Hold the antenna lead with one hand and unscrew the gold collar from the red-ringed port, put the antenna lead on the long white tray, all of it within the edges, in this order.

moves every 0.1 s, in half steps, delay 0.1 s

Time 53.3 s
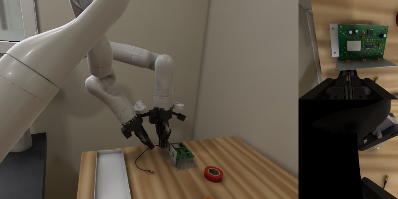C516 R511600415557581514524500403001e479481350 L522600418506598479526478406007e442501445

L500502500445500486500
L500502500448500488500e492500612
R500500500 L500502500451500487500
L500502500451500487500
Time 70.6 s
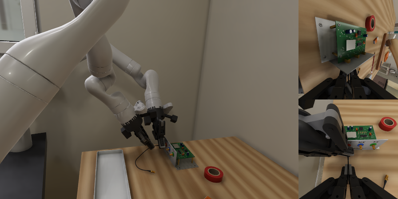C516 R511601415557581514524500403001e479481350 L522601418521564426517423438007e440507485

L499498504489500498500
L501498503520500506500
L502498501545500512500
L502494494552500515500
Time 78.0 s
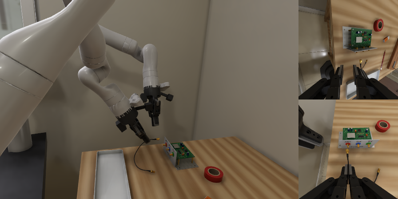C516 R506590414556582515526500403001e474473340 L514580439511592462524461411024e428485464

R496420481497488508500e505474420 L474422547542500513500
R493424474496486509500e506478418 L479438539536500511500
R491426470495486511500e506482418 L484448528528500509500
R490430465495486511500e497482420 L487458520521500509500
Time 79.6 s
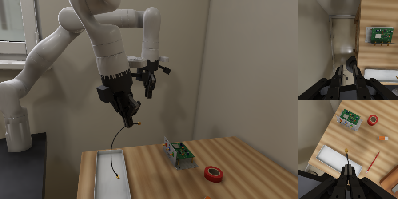C516 R491559370519596519570500429001e472468277 L506558452500600500527500404024e428484452

R493506478495492504500
R497504486496496502500
R497502493
hold
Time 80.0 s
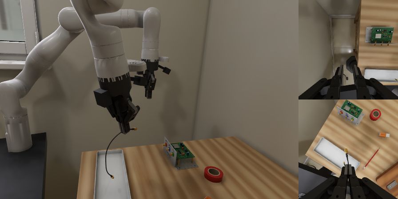C516 R490560366516597517573500432001e474470275 L506558452500600500527500404024e428484452

hold
hold
hold
hold
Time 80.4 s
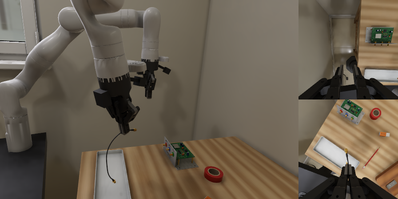C516 R490560366516597517573500432001e474470275 L506558452500600500527500404024e428484452

hold
hold
hold
hold
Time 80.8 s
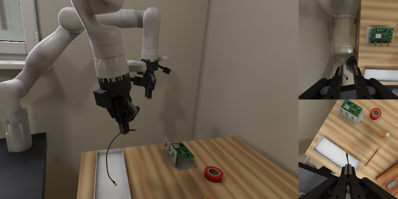C516 R490560366516597517573500432001e474470275 L506558452500600500527500404024e428484452

hold
hold
hold
hold
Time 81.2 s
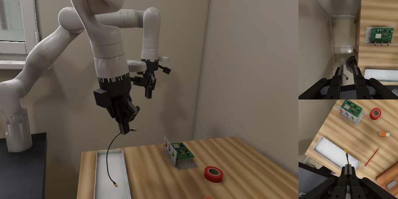C516 R490560366516597517573500432001e474470275 L506558452500600500527500404024e428484452

hold
hold
hold
hold
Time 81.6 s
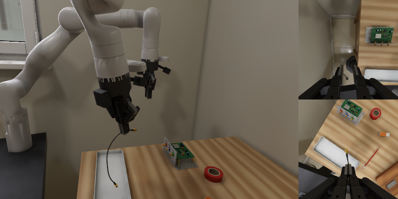C516 R490560366516597517573500432001e474470275 L506558452500600500527500404024e428484452

R500502500
R499508504
R498514511500498500500
R498526518500496500500
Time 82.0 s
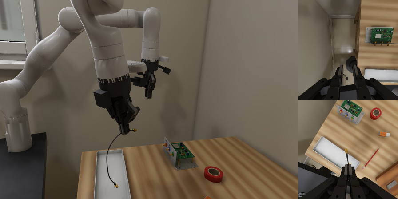C516 R490561367516597517574500432001e475470276 L506558452500600500527500404024e428484452

R496538524500494500500
R495544533500492500500
R494544539503490499500
R490540548503488499500
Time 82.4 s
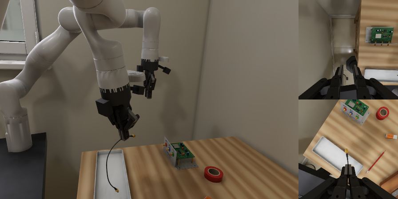C516 R489570373515597517577500436001e481471285 L506558452500600500527500404024e428484452

R487538553501488498500
R483538556501488498500
R481542552503486499500
R478548548503486499500
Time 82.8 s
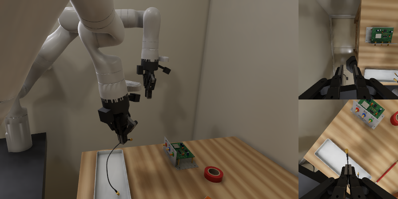C516 R486579384513597519582500443001e488474298 L506558452500600500527500404024e428484452

R476554541501486498500
R473556535501488498500
R473558528503490499500
R473554520503492499500
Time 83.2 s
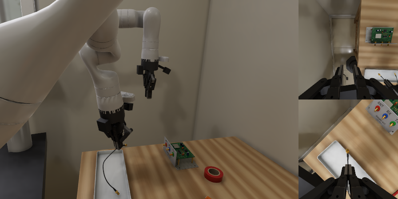C516 R481591393512597521588500452001e493478311 L506558452500600500527500404024e428484452

R475548513
R478540507503500499500
R484532502
R490520501
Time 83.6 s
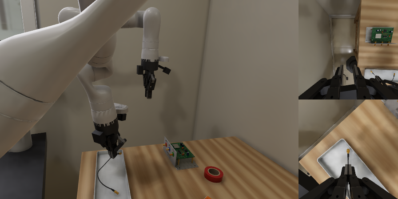C516 R476601396511597522589500454001e494479320 L506558452500600500527500404024e428484452

R493512500501500498500
R497506501
hold
hold
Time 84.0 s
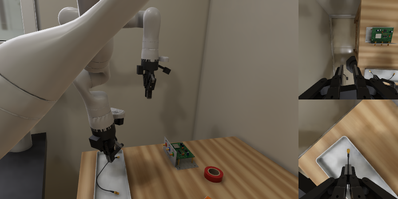C516 R474603396512597523589500454001e493479322 L506558452500600500527500404024e428484452

hold
hold
hold
hold
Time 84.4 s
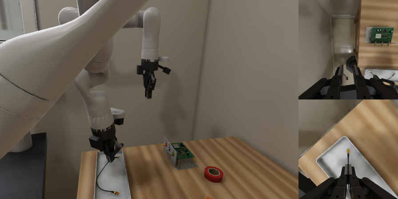C516 R475603396512597523589500454001e493479321 L506558452500600500527500404024e428484452

R500500500500500500519
hold
hold
hold
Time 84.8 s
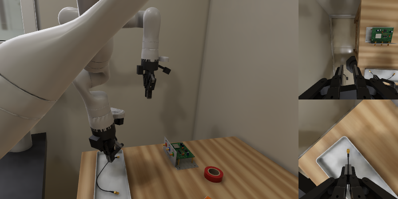C516 R475603396512597523589500454001e493479321 L506558452500600500527500404024e428484452

hold
hold
hold
hold
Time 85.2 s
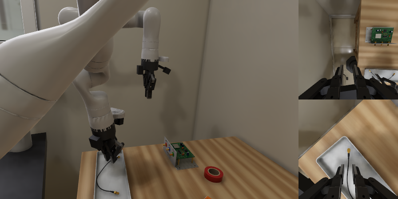C516 R475603396512597523589500454020e493479321 L506558452500600500527500404024e428484452

R500494500
R498482499
R499462497500500500520
R499442497e490486460
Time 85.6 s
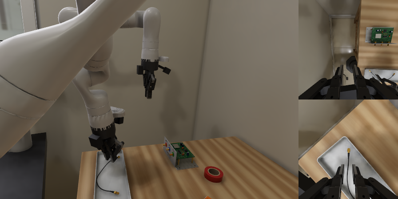C516 R474601396512597523589500454020e492478318 L506558452500600500527500404024e428484452

R499420497
R498406496
R498402496
R498414496
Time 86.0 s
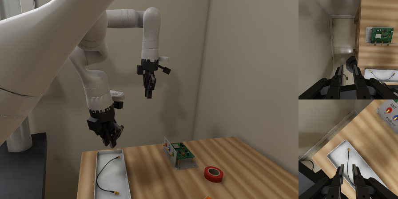C516 R474582395512596523589500454032e486472307 L506558452500600500527500404024e428484452

R499434497
R501456498
R501476498
hold
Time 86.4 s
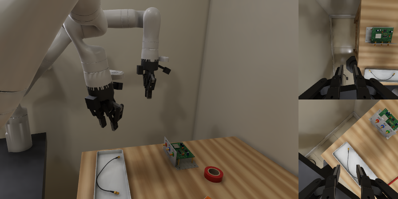C516 R474569394512597523589500454040e483471303 L506558452500600500527500404024e428484452

hold
R500500500
hold
hold
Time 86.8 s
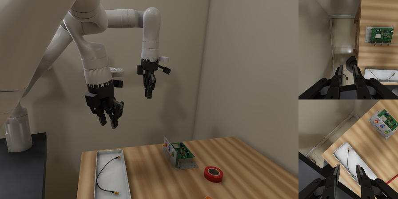C516 R474569394512597523589500454040e483471303 L506558452500600500527500404024e428484452

hold
hold
hold
hold
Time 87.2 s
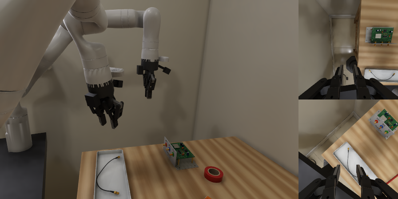C516 R474569394512597523589500454040e483471303 L506558452500600500527500404024e428484452

done
